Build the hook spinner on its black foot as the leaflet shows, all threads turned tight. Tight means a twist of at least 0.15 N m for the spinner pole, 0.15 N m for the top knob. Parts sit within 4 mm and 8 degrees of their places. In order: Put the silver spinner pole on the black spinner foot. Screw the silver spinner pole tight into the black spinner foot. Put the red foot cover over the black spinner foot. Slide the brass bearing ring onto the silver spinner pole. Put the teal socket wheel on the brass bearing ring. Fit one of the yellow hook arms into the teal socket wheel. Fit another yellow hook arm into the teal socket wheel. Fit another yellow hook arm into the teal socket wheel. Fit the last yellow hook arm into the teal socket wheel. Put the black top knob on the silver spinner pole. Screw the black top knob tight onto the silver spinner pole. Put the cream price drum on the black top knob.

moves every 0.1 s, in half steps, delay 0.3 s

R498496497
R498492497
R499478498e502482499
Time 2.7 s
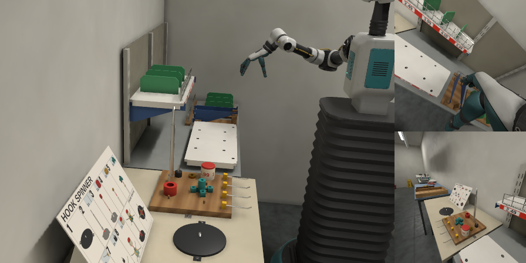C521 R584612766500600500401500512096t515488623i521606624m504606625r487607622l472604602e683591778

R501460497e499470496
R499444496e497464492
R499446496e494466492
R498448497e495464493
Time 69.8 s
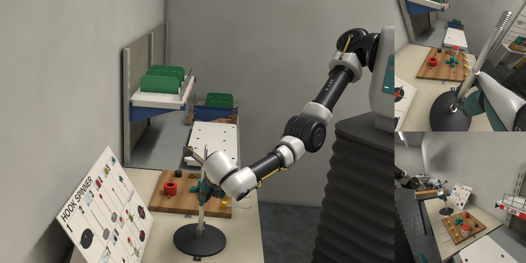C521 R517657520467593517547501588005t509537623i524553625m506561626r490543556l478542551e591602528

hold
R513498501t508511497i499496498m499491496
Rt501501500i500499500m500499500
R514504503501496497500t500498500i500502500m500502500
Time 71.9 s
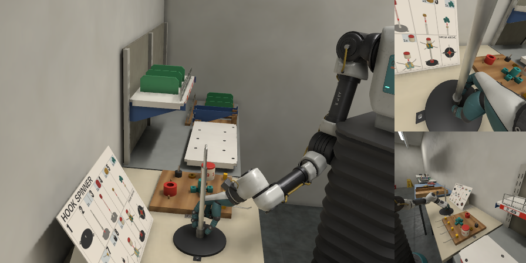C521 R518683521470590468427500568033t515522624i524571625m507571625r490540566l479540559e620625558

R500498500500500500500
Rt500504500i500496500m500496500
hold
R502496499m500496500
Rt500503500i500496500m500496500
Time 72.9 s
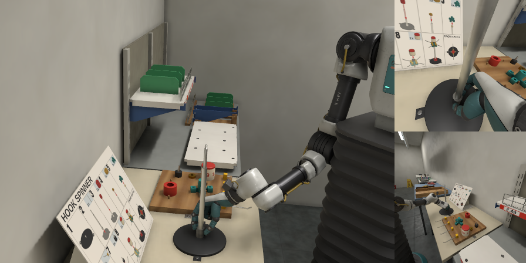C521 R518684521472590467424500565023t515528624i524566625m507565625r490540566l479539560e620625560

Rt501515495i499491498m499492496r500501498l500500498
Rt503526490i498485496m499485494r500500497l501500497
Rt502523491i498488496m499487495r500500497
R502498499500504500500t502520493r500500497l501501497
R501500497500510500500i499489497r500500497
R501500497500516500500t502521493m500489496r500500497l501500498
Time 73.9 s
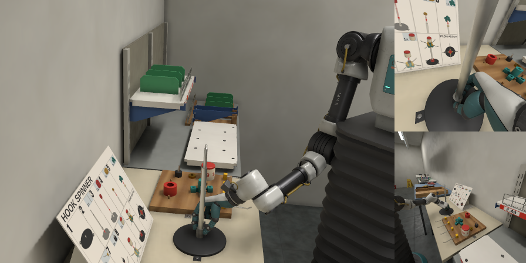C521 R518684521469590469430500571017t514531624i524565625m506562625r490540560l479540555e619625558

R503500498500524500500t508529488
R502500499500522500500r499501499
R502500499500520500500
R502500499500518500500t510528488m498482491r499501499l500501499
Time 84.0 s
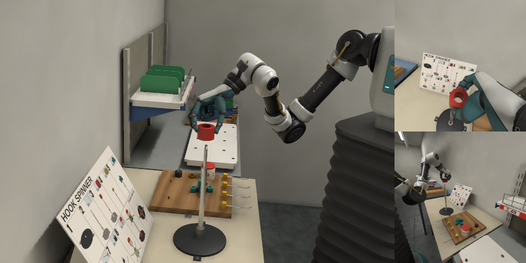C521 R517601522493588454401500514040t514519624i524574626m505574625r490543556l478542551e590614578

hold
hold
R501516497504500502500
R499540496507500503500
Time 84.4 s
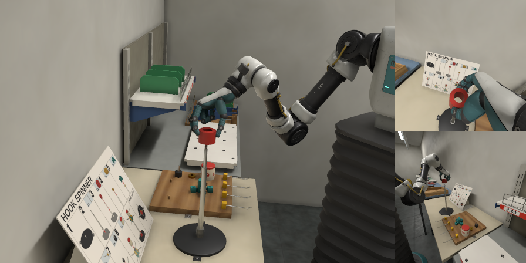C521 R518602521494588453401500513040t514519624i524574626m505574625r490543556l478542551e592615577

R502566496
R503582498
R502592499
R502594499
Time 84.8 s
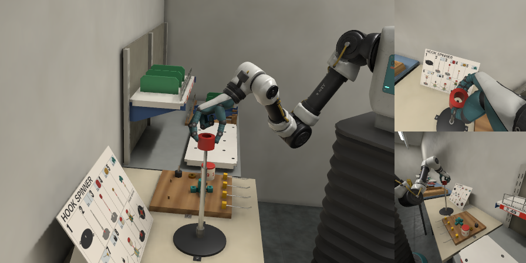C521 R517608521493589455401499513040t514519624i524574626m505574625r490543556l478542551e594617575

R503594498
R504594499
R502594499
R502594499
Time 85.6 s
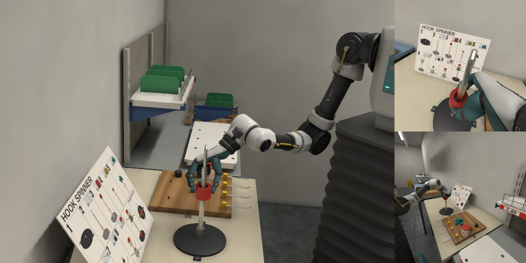C521 R517650521493589456401499513040t514519624i524574626m505574625r490543556l478542551e613624579

R503570501
R502548499
R502522499
hold
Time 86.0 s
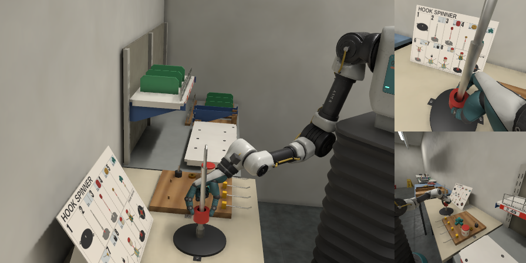C521 R517670521493589456401499513040t514519624i524574626m505574625r490543556l478542551e617625576

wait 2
R502498499
R500502500501500502500
R500506500
R500506500
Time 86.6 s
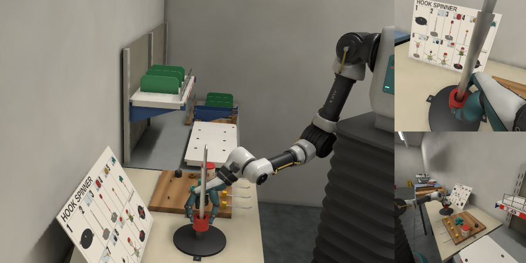C521 R517674521493589456401499513040t514519624i524574626m505574625r490543556l478542551e617625575

R502508499
R502508499
R502506499
R502506499t502528493i498484496m501485495
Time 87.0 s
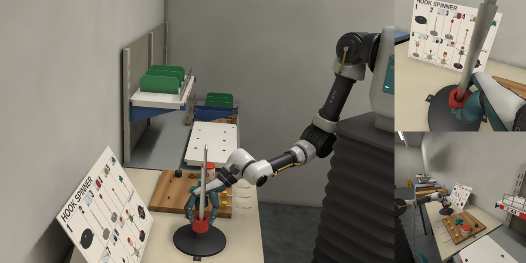C521 R517676521493589456401498513040t514519624i524574626m505574625r490543556l478542551e617625575

R503508501
R503508501
R502506499
R502506499
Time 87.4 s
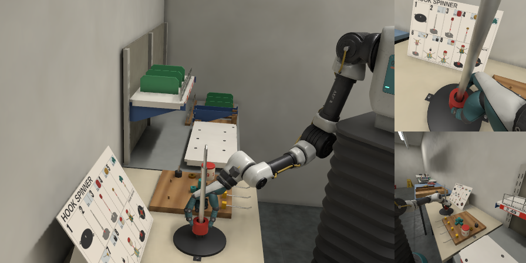C521 R517678521493589456401498513040t514519624i524573626m506574625r490543556l478542551e617625574

R502508499
R502508499
R501506497
R502506499
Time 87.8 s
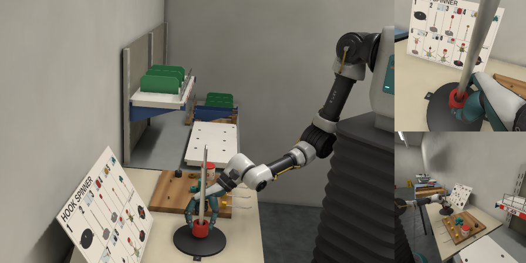C521 R517680521493589456401498513040t514518624i524573625m507574625r490543556l478542551e617625574

R502504499t504529492i498485496
hold
R502500499
hold
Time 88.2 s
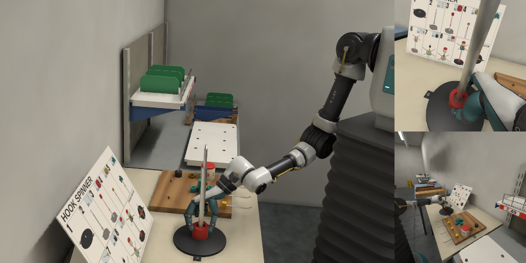C521 R517683521493589456401498513040t514518624i524573625m507574625r490543556l478542551e617625573

hold
R502498499t501515498i499492499m500493498
R501496502t499500500i500499500m500499500
R503484515t500498500i500502500m500502500
R505472533t500496500i500504500m500504500
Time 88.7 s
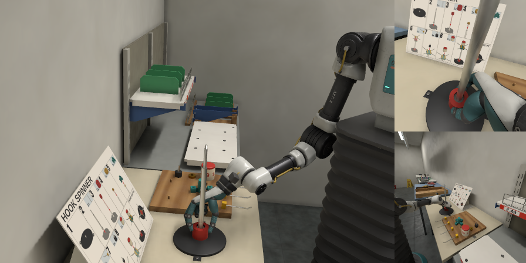C521 R517683521493589456401498513040t515518624i524573625m507574625r490543556l478542551e617625573

R506468559506504498500t500491500i499510500m500510500r500499502l500499501
R506468579509508496500i500510500m500510500r500496504l501497503
R503470595514514495500t500495500i500507500r500499505l500499504
R503474603515516494500r500499503l501498504
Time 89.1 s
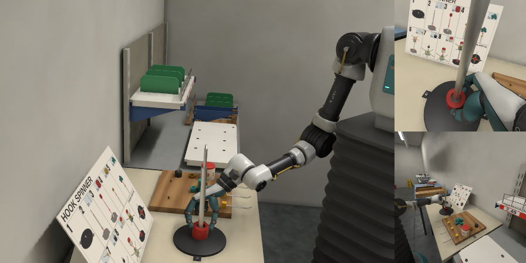C521 R518680524493590456401498513045t515515624i524576626m507576625r490543556l478542551e618625577

R502474605517518493500r500500506l501499506
R500476607519520492500
R500476607519520492500r500499504l500500503
R499478605519520492500r500500502
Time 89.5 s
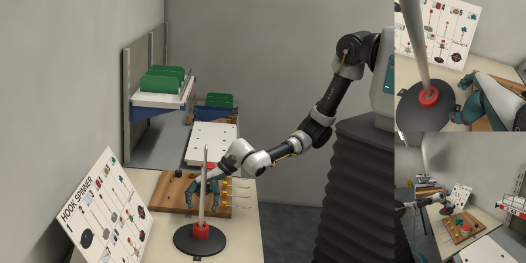C521 R518675545492593465402500522062t515508625i524585626m507586625r490541560l478540555e618622593

R499480605518522490500
R499482608519522489500
R496488607519524489500
R492494608518526490500
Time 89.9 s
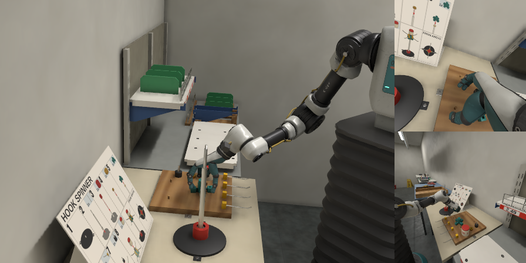C521 R519670568494597479407502537063t515508625i524585626m507586625r490540565l479539559e615614610

R485506605514528493500
R478516602513530494500
R473526594509530496500
R469532582507528500500
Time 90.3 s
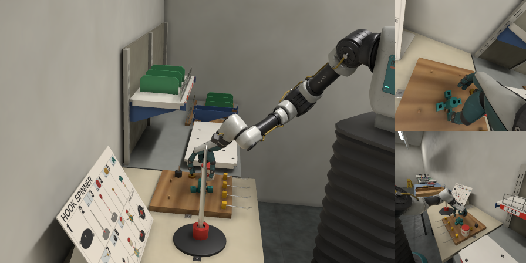C521 R518668593499600492415503553063t515508625i524585626m507586625r490540566l479539559e609602624

R475538556506520501500
R485534527504510502500
R494520509
hold
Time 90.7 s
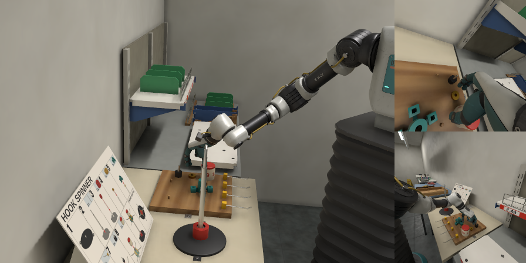C521 R512674614501600499429502570063t515508625i524585626m507586625r490540566l479539559e604601623

R503498498500500500500
hold
hold
R501508497t500504500i500496500m499495500
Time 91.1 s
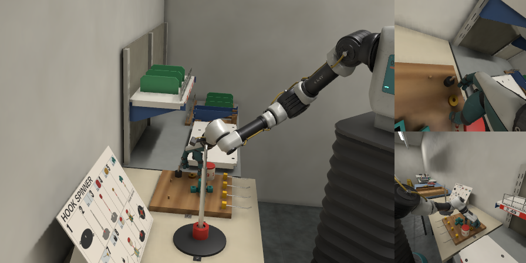C521 R510679618500600500432500574063t515508625i524585626m507586625r490540566l479539559e603604618

R499518496
R499522496t500504500i500496500m500495500
R501518497501500502500t500504500i500495500m500495500
R502512499t500504500i500495500
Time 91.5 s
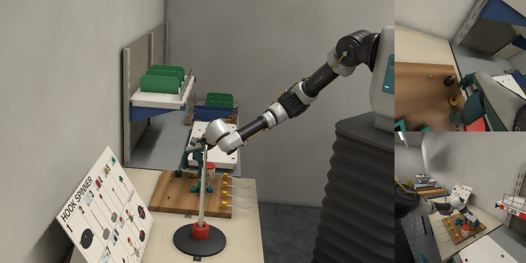C521 R510680618500600500432500574061t515509625i524585626m507585625r490540566l479539559e603605617

Rt500504500m500497500
R501496497m500498500
Rt501510499i499494499m500494499r500500498l500500499
Rt500502500i500497500m500498500r500499500l501500500
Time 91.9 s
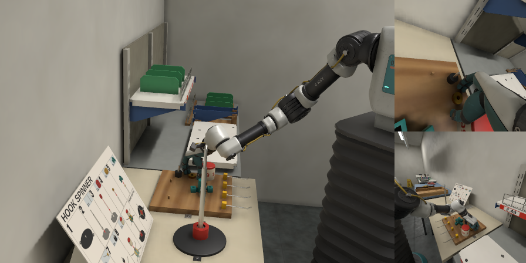C521 R510685618500600500432500574049t515514625i524579626m506578625r490540566l479539559e603608613

R502498499t500503500i500495500m500496500r500500501
Rt499503500i500496500m500496500r500500501l500500501
Ri500495500
Rt500505500i500495500m500495500
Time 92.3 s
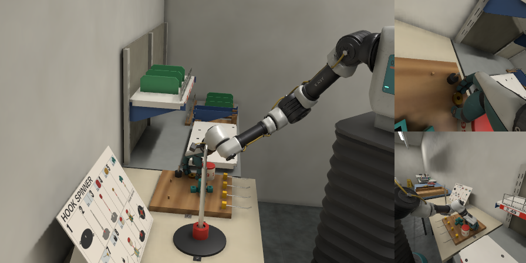C521 R510685618500600500432500574038t516521624i523573625m506574625r490540565l479539559e603608613

Rt500504500i500495500m500496500
Rt500504500i500495500m500496500
Rt500505500i500495500m500496500
Rt500505500i500495500m500496500
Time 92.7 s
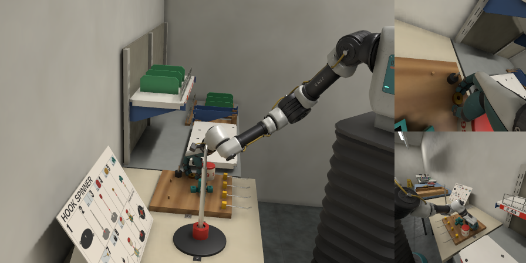C521 R510685618500600500432500574031t515523624i523569626m506569625r490540566l478539560e603608613

Rt500502499i500498499m501500500
Rt501508498i499496499m500498499r500500499l501500499
Rt501515496i499494498m500495498r500500497l501500497
R501494497t502518495i499492497m499492497
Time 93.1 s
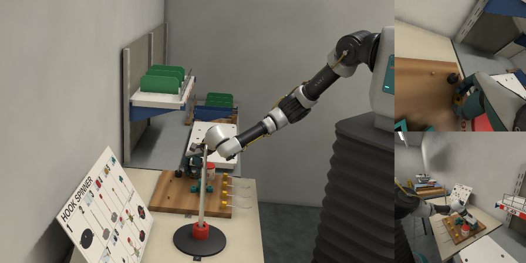C521 R510685618500600500432500574024t515526625i524564626m506565625r490540566l478539560e603608613

R500476493502498499500r500500497l501500497
R499454481502494499500t501517495i499491497m500491496r500500497l501500497
R500434451505484497500m500491497r500500497
R504424424507474495500r500500497l500500498
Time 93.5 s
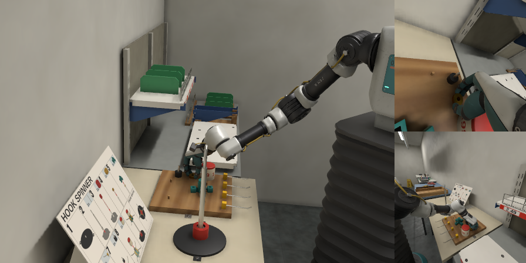C521 R510685618500600500432500574021t515528624i524563625m506565625r490540564l479539557e603608613

R504416407507468495500r500500497l500500498
R505416405507466495500
R504414403507466495500
R504414403504466495500i498492498r499501498l500501499
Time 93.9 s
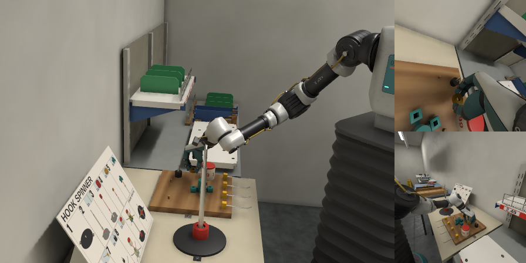C521 R510673609501600503425499566021t515528624i524563625m506565625r491540560l479539554e603604618

R505414405502464496500
R506414406503464498500
R507414405502466499500r500501499l500501499
R507416405501466497500
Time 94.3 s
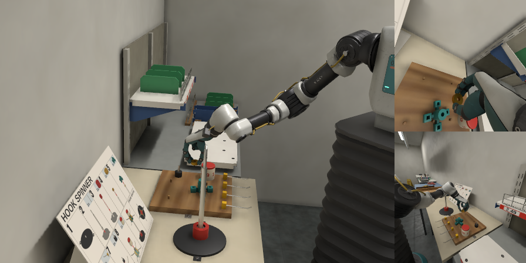C521 R511655589503600508411499545021t515528624i524563625m506565625r490540558l479539553e601605617

R507416405499464498500
R509416404497464499500r500502499l500501499
R512418404494464499500
R511420403494464499500
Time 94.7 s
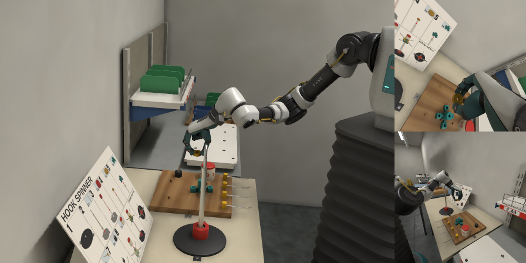C521 R512637569502599510402500520021t515528624i524563625m506565625r490541557l478541551e597609607

R512422402494464499500
R515426398493464500500
R515432398492466498500
R515444402492468498500
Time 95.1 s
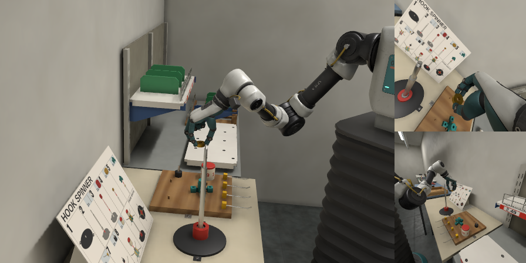C521 R514620548500600508400500493021t515528624i524563625m506565625r490543556l478542550e592613589

R512472426494476499500
R510498454494486499500
R506504481497494499500
hold
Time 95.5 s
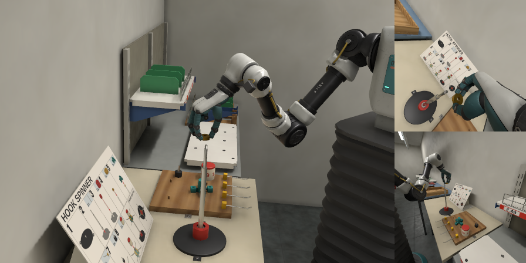C521 R517606526499600502405500468021t515528624i524563625m506565625r490543556l478542550e587613564

hold
R502498499
hold
R503500498
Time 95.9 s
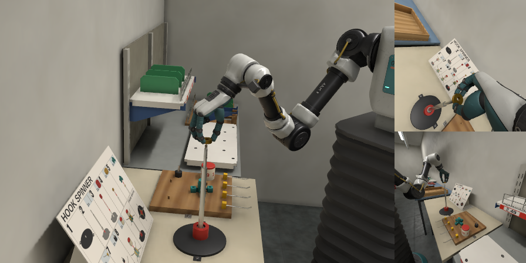C521 R518606520500600500408500462021t515528624i524563625m506565625r490543556l478542550e589613559

R504504499501500502500
R504506499
R503504501
R503502501
